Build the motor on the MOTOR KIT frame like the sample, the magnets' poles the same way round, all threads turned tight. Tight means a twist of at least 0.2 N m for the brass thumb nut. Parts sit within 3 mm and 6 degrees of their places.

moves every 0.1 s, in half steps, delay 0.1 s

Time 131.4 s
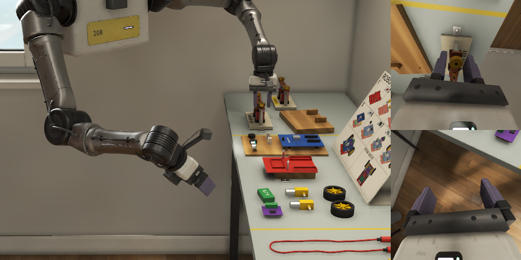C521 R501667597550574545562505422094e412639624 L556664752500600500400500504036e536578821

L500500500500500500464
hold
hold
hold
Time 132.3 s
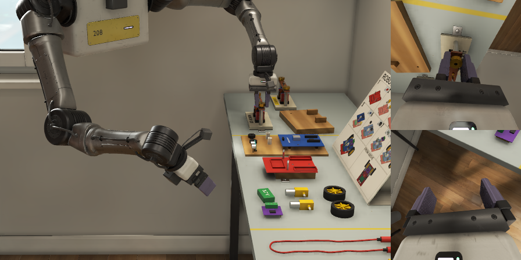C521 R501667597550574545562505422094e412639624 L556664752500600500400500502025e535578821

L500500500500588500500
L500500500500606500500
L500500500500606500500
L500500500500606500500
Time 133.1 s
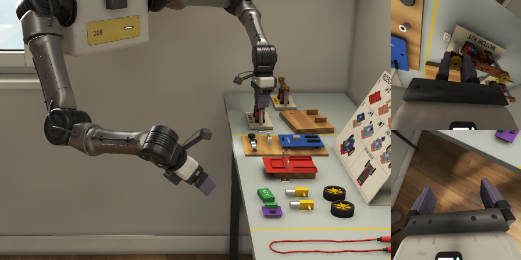C521 R501667597550574545562505422094e412639624 L556664752500600500483500599025e536578821

L500500500500608500500
L500500500500606500500
L500500500500606500500
L500500500500608500500
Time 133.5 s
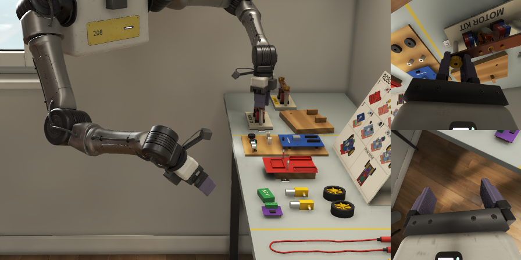C521 R501667597550574545562505422094e412639624 L556664752500600500557500582025e536578821

L500500500500608500500
L500500500500606500500
L500502500500606500500
L500502500500608500500
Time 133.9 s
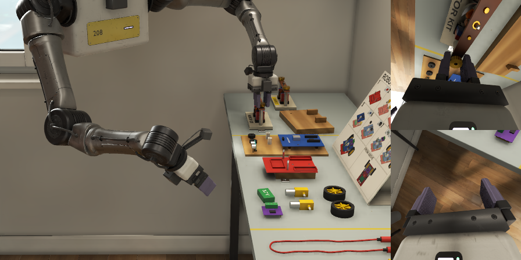C521 R501667597550574545562505422094e412639624 L556664752500600500598500518025e536578821

L500502500500608500500
L500502500500608500500
L500502500500608500500
L500502500500606500500
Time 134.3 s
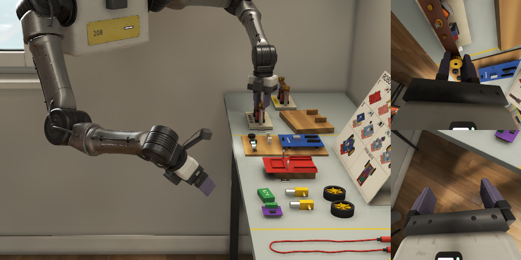C521 R501667597550574545562505422094e412639624 L556664752500600500582500443025e536578821

L500502500500606500500
L500502500500608500500
L500502500500608500500
L500502500500606500500e503494497
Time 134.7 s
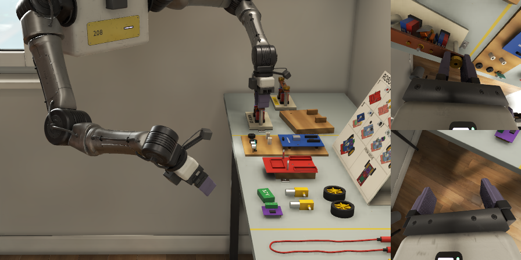C521 R501667597550574545562505422094e412639624 L556664752500600500528500404025e536578821

L500502500500606500500
L500502500500608500500
L500502500500608500500
L500502500500608500500
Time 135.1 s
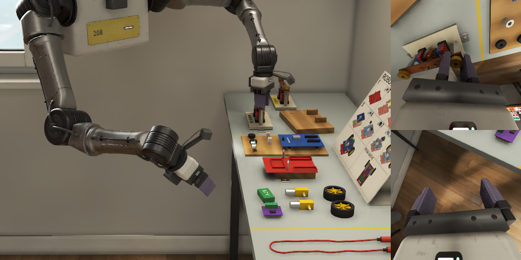C521 R501667597550574545562505422094e412639624 L556664752500600500444500417025e536578821

L500502500500600500512
L500502500500562500500
L500502500500524500500
hold
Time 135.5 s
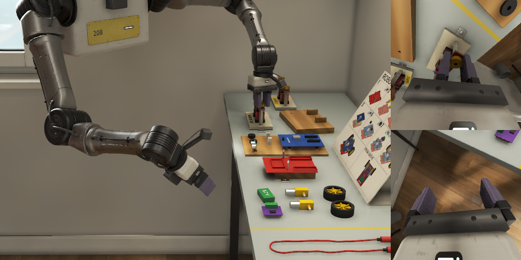C521 R501667597550574545562505422094e412639624 L556664752500600500408500461025e536578821

hold
hold
hold
hold
L500500500500456500500
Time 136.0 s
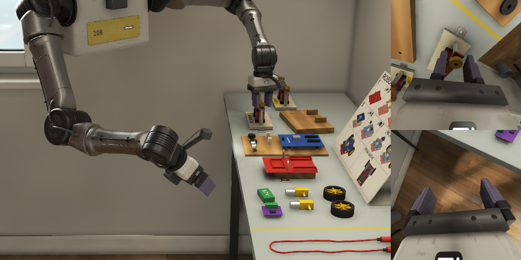C521 R501667597550574545562505422094e412639624 L556664752500600500408500462037e536578821

L500500500500412500500
L500498500500394500500
L500500500500394500500
L500500500500394500500
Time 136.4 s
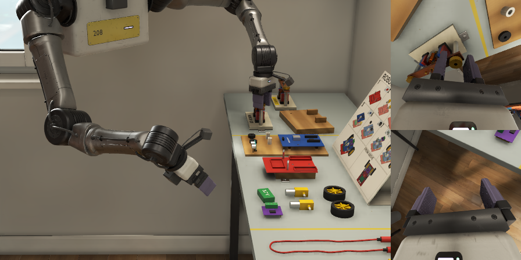C521 R501667597550574545562505422094e412639624 L556664752500600500438500422037e536578821

L500500500500392500500
L500500500500392500500
L500500500500394500500
L500500500500394500500
